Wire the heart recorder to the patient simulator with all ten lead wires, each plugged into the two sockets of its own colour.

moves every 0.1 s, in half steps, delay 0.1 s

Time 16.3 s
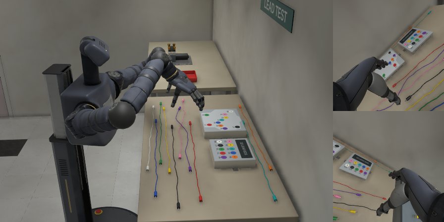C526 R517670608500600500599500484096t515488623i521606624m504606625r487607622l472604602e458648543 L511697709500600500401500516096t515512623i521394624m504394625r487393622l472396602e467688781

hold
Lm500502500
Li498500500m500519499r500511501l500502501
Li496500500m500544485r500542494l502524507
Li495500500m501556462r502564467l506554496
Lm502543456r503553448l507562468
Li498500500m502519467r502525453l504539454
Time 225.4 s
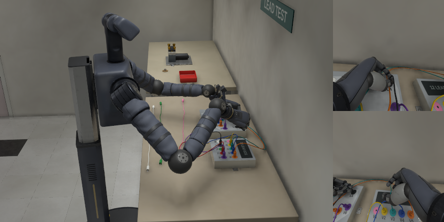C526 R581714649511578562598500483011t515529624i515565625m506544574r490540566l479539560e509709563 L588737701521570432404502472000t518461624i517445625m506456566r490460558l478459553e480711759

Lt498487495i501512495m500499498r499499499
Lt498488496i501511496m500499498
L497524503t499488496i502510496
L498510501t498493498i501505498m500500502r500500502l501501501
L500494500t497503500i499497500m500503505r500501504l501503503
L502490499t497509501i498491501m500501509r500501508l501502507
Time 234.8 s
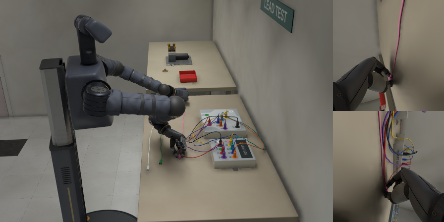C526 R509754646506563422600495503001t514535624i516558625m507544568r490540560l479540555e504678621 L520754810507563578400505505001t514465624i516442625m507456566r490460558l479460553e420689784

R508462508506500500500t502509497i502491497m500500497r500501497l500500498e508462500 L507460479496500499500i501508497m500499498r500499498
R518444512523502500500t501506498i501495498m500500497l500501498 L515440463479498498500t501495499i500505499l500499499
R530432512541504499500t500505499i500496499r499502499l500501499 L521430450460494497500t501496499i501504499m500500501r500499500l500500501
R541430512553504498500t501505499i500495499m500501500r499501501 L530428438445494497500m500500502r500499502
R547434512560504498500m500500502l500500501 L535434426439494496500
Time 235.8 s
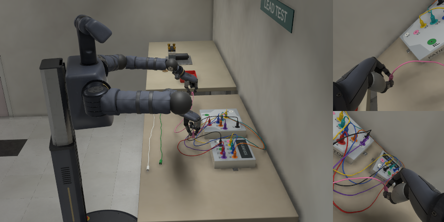C526 R528727654506599490599493492002t514534624i516558626m507544566r490541559l478541553e509658587 L533727778508599511401509490002t514465624i516441626m507456566r490458559l479459553e426680785

R559462511563506497500i501494498e477516411 L544460411436494495500
R561464512563506497500t501508498i501493498 L545464407436494495500
R564468515562504497500t501509498i501491498m500500499r500501499l501500499 L548468404438492494500
R563474516553504498500t501510497i501490497m500501498r500501498l501501499 L546474404445492497500
R556482515545504498500t502511497i502489496l500501498 L542482412456494498500
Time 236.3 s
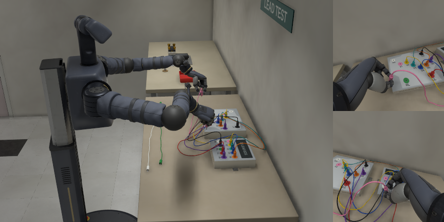C526 R545717660509589546599498485001t514535624i516558626m507544566r490542559l478541553e503662564 L546717751512589455402503480002t514465624i516441626m507456566r490459559l479459554e436684781

R546488516531502500500i502489496m500501498r500501498e492520488 L534488428470498498500
R535494513518502499500i502490496m500500498e501504502 L524492445483498499500
R517496510t501510497i501491497e502504506 L512494470
R505500503t501507498i500494498e501504502 L503500489498500499500
Rt501506498i500495498m500499502r500499501l501500501 L500498500
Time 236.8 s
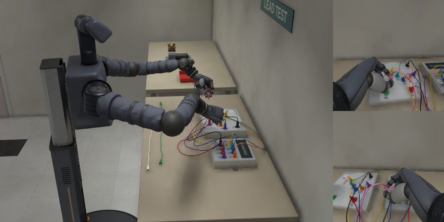C526 R554714664511577562598500482002t515534624i516557625m507545563r490543556l478542551e501667561 L553714736514578439403500477002t514465624i516441626m507456566r490459559l479459554e444688775

Rr500499502l501499502
Rm500499503
Rr500500502
hold
L498502501
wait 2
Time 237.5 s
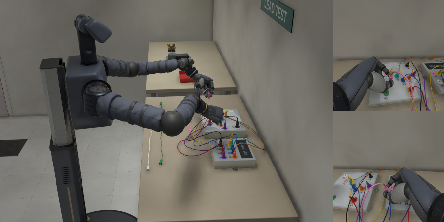C526 R554714664511578562598500482001t515534624i516558625m507544566r490542559l479541553e501667561 L552714736514578439403500478002t514465624i516441626m507456566r490459559l479459554e443688775

hold
R510498497500514500500 L518500503500498500500
R520498497500530500500 L533500505500494500500
R525500499499546498500 L541502505500492500500
R525502501499556498500m500500501e521514561 L541502507500492500500
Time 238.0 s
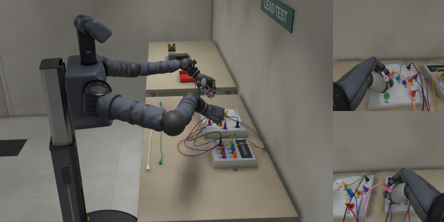C526 R557714663520578560595500468001t515534624i516558625m507544566r490542559l479541553e502668564 L557714736516578439403500475002t514465624i516441626m507456566r490459559l479459554e446689773

R521502502499562498500e523512575 L540504508500490500500
R519502501499566498500t501508498i501492498e522512587 L535504507500488500500
R517506501499566498500t501509498m500501499r500500499l500500499e518516595 L531508506500488500500
R518508503499566498500t501510497i502490497m500501498r500500498l500501499e512514596 L528508505500490500500
R516512504499568498500t501511497i502489496m500500497r500501497l500501498e506516602 L526512505500490500500
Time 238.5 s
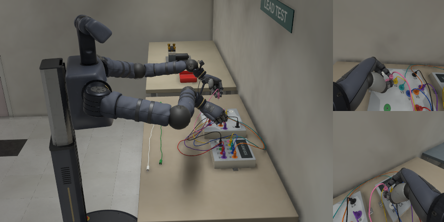C526 R564715662551577539562499421001t514535624i516558626m507544566r490542559l478541553e508672584 L567716738521577440406500466002t514465624i516441626m507456566r490459559l479459554e454689768

R514514504499568498500t501512497i502488496m500500497 L524516504499490498500
R514520506499566498500t501510497i501490497 L524524504499488498500
R514530506499564498500t501509497i501492497 L521532502498488501500
R513546503499552498500t501506498i501495498 L519548503498492501500e514508482
R513560501500538500500t501505498m500500502r500499501l500499501 L518560503500494500500
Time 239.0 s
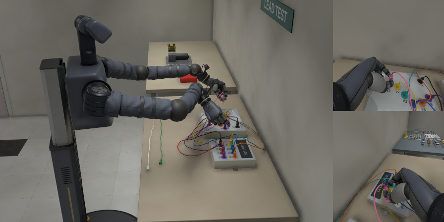C526 R569721663565576502506498400001t514535624i516557625m507544563r490543556l478542551e507678612 L574722739527577442410499457002t514465624i516441626m507456566r490459559l479459554e458690764

R510562497500520500500m499500503r500499502l501499502 L513560503
R503554497t501507498i501493498 L506554498
R501538498t501506499i500494499 L502538499t500496499
R501524498m500500501 L500524500
R501516498r500500501 L500514500
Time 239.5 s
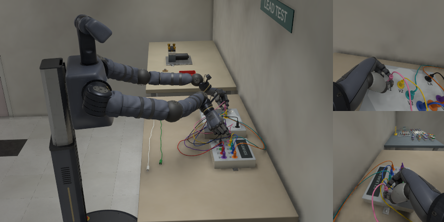C526 R570734662564576494493498400002t514534624i516558626m506544566r490542558l479541553e501684624 L576736740528577442410499456002t514465624i516441626m507456566r490459559l479459554e460694759

R500512500i501494498l500500501 L499512498
R500510500 L499510498
R499510498m500500501 L500508500
Rr500500501 L500504500
Rt501507498i501494498
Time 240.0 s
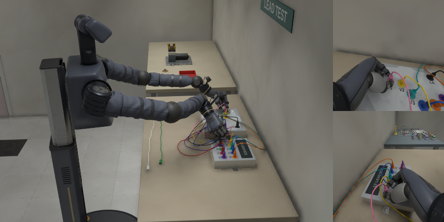C526 R570737662565576494493498400002t515534625i516557626m506544567r490542559l479541554e500686625 L576738740528577442410499456002t514465624i516442625m507456566r490459559l479459554e460696758

Rt501509498i501492498 L500502500
R502502499t501510497i501491497m500500499r499500499l500500499
Rt501511497i502490497m500500497r499501498l500501498
Rr500501497
Rm500500497r500501498l500501498
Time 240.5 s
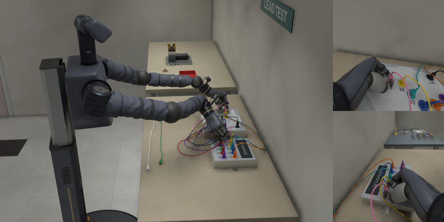C526 R570737662565576494493498400001t515535625i516557626m506544566r490542558l478541553e500686625 L576739740528577442410499456002t514465624i516442625m507456566r490459559l479459554e460696758

Rt501510497i501491497
Rt501509497
Rt501508498i501492498 L502502499
Rm500500501l501500501
Rr500500501
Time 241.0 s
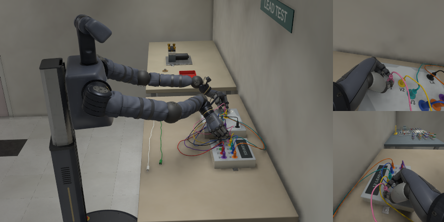C526 R570737662564576494493498400001t515535625i516557626m506544564r490542557l478542551e500686625 L576739740528577442410499456002t514465624i516442625m507456566r490459559l479459554e460696758

Rl501499501
Rt500509498m500500502r500500502l500499501 Lt501494498i500505498
R500504500t501514496i502487495 L499504498t501493498i500507498r499499499
R500508500t502520493i503481492m500500501r500500499 L499506498i501507498m500500499r499499498l500500499
R500510500m500500498l500501499 L500508500t501492498i501508497m500500498
R500510500r500501498 L500510500t502490498i502510497r500499498l500499498
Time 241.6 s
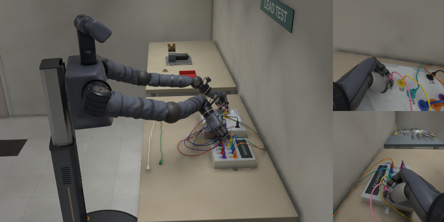C526 R570737662565576494493498400001t515535625i518557626m506544566r490542558l478541553e500686625 L576739739528577442410500456001t514465624i516442625m507456566r490458559l479459553e460696757

R502512499 L500512500t502488497i502511496m500499498r500499498
R502514499m500501499l500500499 L502512499t501486496i502512496
L502512499t501485495i502514495m500499498l500500499
Lt501484494i502516494
hold
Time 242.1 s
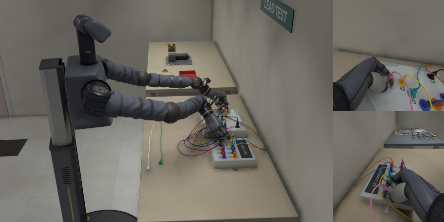C526 R570738662565576494493498400000t516535625i520557626m506545563r490543557l478542551e500687626 L576740740529577442410500455001t515465624i516442625m507455564r490457556l478458551e460696757

hold
hold
R502504499t501518494 L502504499t501490497i502510497
R500500500t500511496i498489495m500499503r500498502l501499502 L502502499t500498500i500502500
Rt499501499i497499498m500498508r500499503l501499503e503494497 L500500500t500501500i500499500
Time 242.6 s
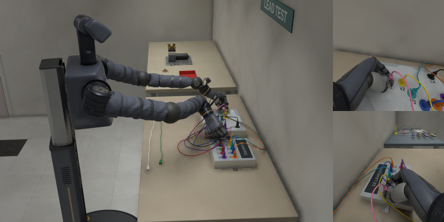C526 R570739662565576494493498400001t516535625i520557626m506545563r490543556l478541551e500687626 L576740740528577442410500455001t515464624i516442625m507455563r490457556l478458551e460696757

R502498499t500496500i498506500m500499507r500498505l501499505 L500498500t500503500i499498500
R502492499t500495500i498506500m500500506r500499504l500499504 L499490498i500497499
R504484499502500501500i498506500m500500504 L501478496502500499500t500502500
R503480497505500503500t500498500i498502500m500500505r500500502l500500502 L501472496
R503478497m500501505r500500503 L501472496502500499500t500501500m500500502r500500503l500501501
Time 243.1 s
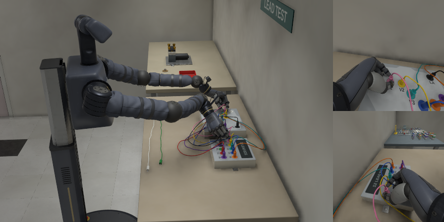C526 R570736662564577495493499400008t515530625i515563625m506543572r490541562l478540556e501685625 L576737739528577443410500455006t515468624i516439625m507455563r490457556l478458551e460696758

R502486499502500501500m500500502r500500503l501500502 L499484498502500501500t500501500m500503505r500500504l501502505
Ri500499500r500500504 Lt500501500m499502508r500501504l501501504
Rm500500499r500500504 Li499499500m499501504r500502506l501501503
Rt500501500m500500499r499500504l500499501 Lm500501504r500501504l501502503
Lm500501503r500500502
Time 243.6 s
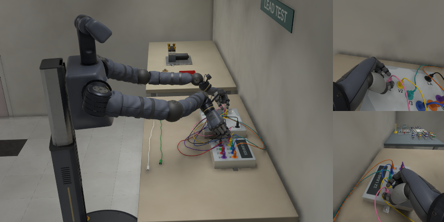C526 R570734663563578496493500400008t515530625i515563626m506544575r490540567l479540559e502684624 L576735739528578444410500455007t515469624i515437625m506457569r490459562l479460555e460694759

Lr500500502l500501502
L499498498m500500502l500500501
Rr500500499 Lm500499502r500501502
Ll500499501
hold
Rr501500499 L500498500m500499501l500499501
hold
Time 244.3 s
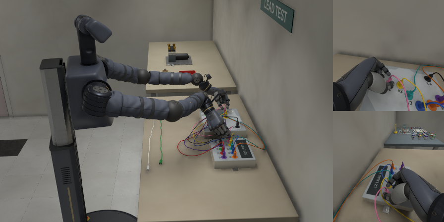C526 R570734662563578496493500400007t515531625i515563626m507544575r490540567l478539559e502684624 L576734739528578444410500456007t515469624i515437625m507457573r490460566l478461559e460694759

Rt500506500i501494500r500500499 Lt500496500i500503500
L498500501
Rt500504500i500496500 Lt500496500i500503500
R499500498t501506498i501494498m500500499r500500499 Lt500497500i500504500
Rt500501500i500499500 L500500500
Lt501500500
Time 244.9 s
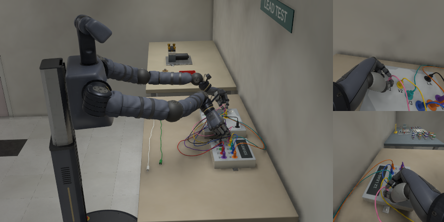C526 R570734662563578496493500400000t515537624i516556625m507544574r490540566l478539559e502684624 L576734739528578444410500455000t515464624i516441625m507457574r490460566l478461559e460694759

Rt500503499i500497499 L500500500t501495499i501504499
R500502500t501511496i502489496m500500497r500501498l501501498 L500502500t500499500i500502500
R502504499t501512496i502489496r500500497 L500504500t500494498i501505498
R502506499t500509497i501492497m500500497r500500497l501501497 L499506498t501489496i502511496m500500497r500500497l501499498
R500510500m500500497r500500497 L499510498t502484494i503516494
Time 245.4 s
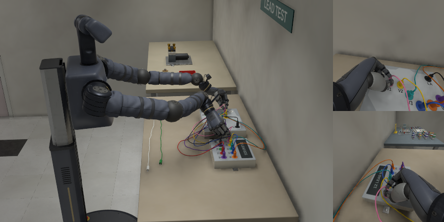C526 R570734662563577496493500400000t516539624i516555625m507544571r490540564l479540558e502684624 L576734739528578444410500455000t516462624i516444625m507457574r490460566l478461559e460694759

R500516500t500508498m500500497r500500497l500500498 L500514500t501484494m500500497r500500497l501499497
R500522500m500500497r500500497l500500498 L501520502i502515494m500500497r500500497
R500528500t500509497i502491497m500500497r500500497l500500498 L502526501t501484494m500500497l500500498
R502530499 L502530499t501485494i502514494m500500497r500500497l500500498
R502534501t498509497i501492498m500500497r500501497l500501498 L502532499t500486495i502513495m500500497r500500497l500500498
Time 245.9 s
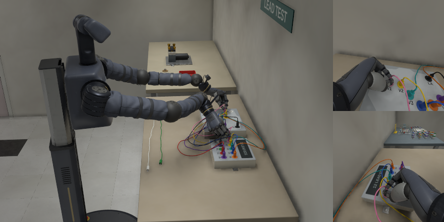C526 R570735662564577496493500400000t518538624i517555625m507544567r490540559l479540554e501685624 L576735739529577444411501455000t516461624i516445624m507456569r490460561l479460555e460695758

Lt500486495m500500497l500499498
Rt497507498i500494498m500501498l500501498 L502530499m500500497r500499497l500499498
R504528501r499502500 Lm500500497l500499498
Rt497507498 Lt500487495i502512495l500499498
Rt497505499i500496499m500500501l500500501 Lt500488496m500499498r500499499
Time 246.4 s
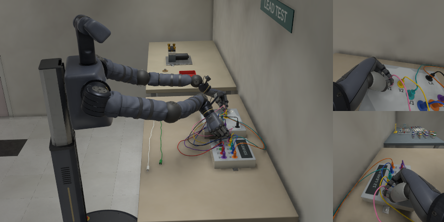C526 R570737662564576496493500400000t519537624i517554625m507545564r490542557l478541552e501686625 L576736739529577444411501455000t517461624i516445625m507456564r490459557l478459552e460696758

Rm500499502r500500501 Li502511496
R502520501t497505498m500500502 L502520499
R500506500t497502499i500500499m500500502r500500502l501500502 L502506499t499494498i501506498m500500502r500500501l501501501
R500492500t497496499i499506500m500500502r500500504l500500502 L501492498t498503500i499498500m500503504r500501504l500501503
R502490499t497492500i499509500m500498505r500498506l501498504 L501488498t498510501i498492501m499501509r500502508l501503506
R496486499t498492500i499509501m500498505r500498506l500499503 L496484501t499510501i499490501m499501508l501502507
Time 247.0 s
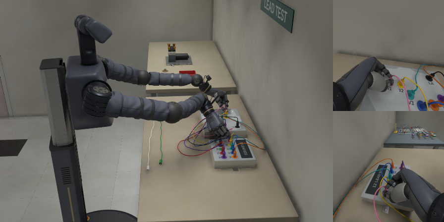C526 R570736662563578496493500400000t516536624i516557625m507544567r490542561l478541554e501686624 L576736739528578444410500455000t516463624i516444625m507457566r490459559l478459553e460695759

R476474496498498501500m500499504e511486478 L482474516502502499500t500508500l500501505e484486525
R456464491495494505500m500500502r500500504l500500502 L464464533506502500500t500503500i500497500r500500502l500500502
R442466487484484517500m500500502r500500503e519478455 L446464544520504505500m500500502r500500502l500500501
R434470485473472528500r500500501e523444464 L430470548534506509500
R428476479466464534500m499501502r500500499l500500501e527412476 L420476549543508511500
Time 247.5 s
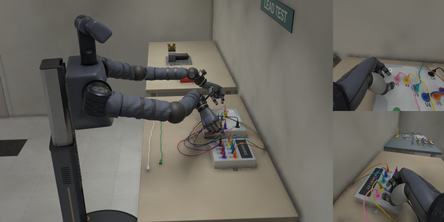C526 R560729660557582495502492400010t515529624i516565626m507543573r490540567l478540558e505682616 L567729747525584452410503458010t515471624i516435626m506457574r490460566l479461559e454691767

R424484473462464535500e519404480 L416482548547510512500
R424490472461464538500e510418493 L413490547547510512500
R426494473461464540500e505432496 L412494549545508512500
R424498473461462540500e502444499 L410496550545508512500e465488524
R422502472461462538500e499454504 L410500548545508512500e438476532
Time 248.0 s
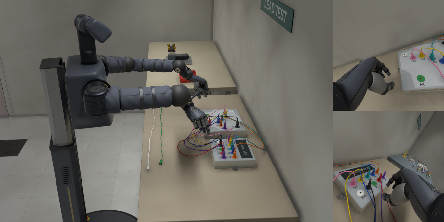C526 R539726653532593480542467415011t515528624i516565626m506543574r490540566l478540559e509661612 L544726762514599490406510467010t515471624i515435626m506457574r490460566l479461559e438682780

R422502474461464538500e496458509 L410502548547510512500
R420506475463464537500l501499501e496470514 L406506551547510512500
R420508475463464537500e494472516 L406510549545508512500
R418512475463462537500e493480521 L404514552545508512500
R418516475463462537500e490484532 L404518552547508514500
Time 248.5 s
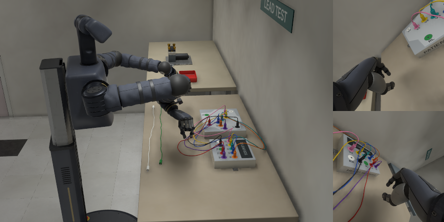C526 R517727645511589455578464449011t515528624i516565626m506543574r490540566l479539560e508651614 L518727777505595532403512479010t515471624i515435626m506457574r490460566l479461559e420675788

R418520473463464537500e491496534 L405520554547508512500
R416528474463464537500e493516533 L405530554545508512500
R416536474463464537500 L407538553545508512500
R425542477465468532500 L416544548543508511500
R436550480470472527500 L430552540536506509500
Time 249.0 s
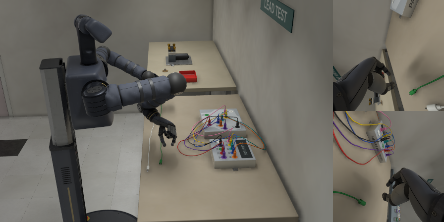C526 R494734637504571429598485490011t515528624i516565626m506543574r490540566l479539560e506652623 L493733793500573569401508491010t515471624i515435626m506457574r490460566l479461559e402669790

R457552487482482517500 L454554527522504506500
R478548494e496552507 L475548515
R493530498501500502500e498532501 L491528505
Re499512498 L498510501
hold
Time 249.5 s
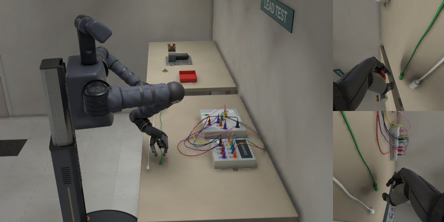C526 R486744635505563422600495502011t515528624i516565626m506543574r490540566l479539560e504664629 L484744799499563578400505495010t515471624i515435626m506457574r490460566l479461559e399669790

hold
R502518499500510500500 L500518500500498500500
R504534499500518500500 L502534499
R504538499e500536492 L502538499500498500500
R502532499e498532494 L500532500
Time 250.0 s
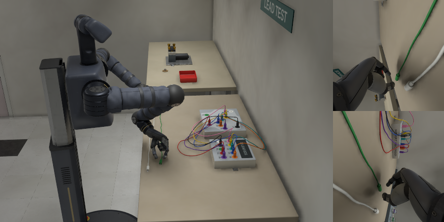C526 R487749635498563422600495494011t515528624i516565626m506543574r490540566l479539560e504668628 L484749799499563578400505494010t515471624i515435626m506457574r490460566l479461559e401671789

R499526498500500500500e498528494 L498526499
R500520500e497522497 L498520501
R500512500 L500512500
hold
hold
